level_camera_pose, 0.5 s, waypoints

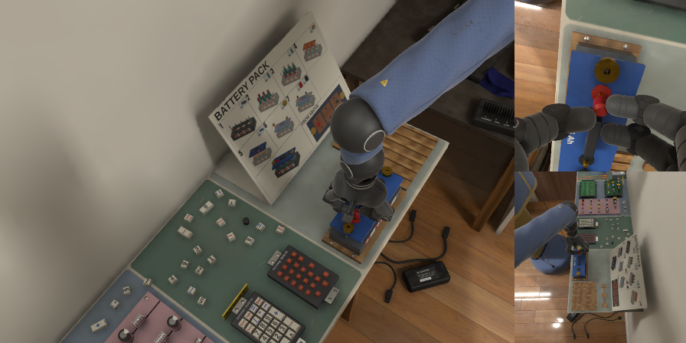R 138 980 525, 7 99 14, -88 -1 48, 6, tips 0 -16 159, 15 14 160, -15 11 160. Base. Camera 1092, -8 83 55, 100 9 0
R535745381507599514412499548006t500500500i500500500m500500500 B500500500

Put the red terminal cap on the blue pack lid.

R534748381506599514412499548004t500502500i500497499m500501500
